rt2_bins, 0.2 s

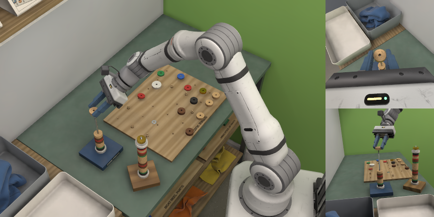R 657 -158 1055, 63 43 -64, 57 -82 1, 31. Base. Camera 242 740 2175, 13 -64 -76, -98 -20 0

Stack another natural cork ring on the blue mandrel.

0 128 128 125 128 128 128 253 128 128 128
